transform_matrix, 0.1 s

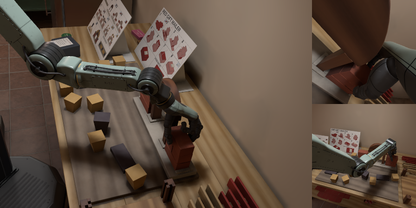R 792 174 149, 24 -24 -94, 71 71 -1, 65, tips 20 14 149, 31 97 150, 8 98 150, -14 50 71. Base. Camera 941 -586 926, -25 73 -64, 90 41 12
matrix: -0.666 0.708 0.235 0.792 0.665 0.706 -0.243 0.174 -0.338 -0.005 -0.941 0.149; gripper: 0.065; thumb: 0.020 0.014 0.149; index: 0.031 0.097 0.150; middle: 0.008 0.098 0.150; ring: -0.014 0.050 0.071
base: 0.000 0.000 0.000

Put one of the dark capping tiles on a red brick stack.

matrix: -0.666 0.708 0.235 0.792 0.665 0.706 -0.243 0.174 -0.338 -0.005 -0.941 0.150; gripper: 0.070; thumb: 0.020 0.012 0.149; index: 0.031 0.100 0.150; middle: 0.008 0.101 0.150; ring: -0.013 0.049 0.077
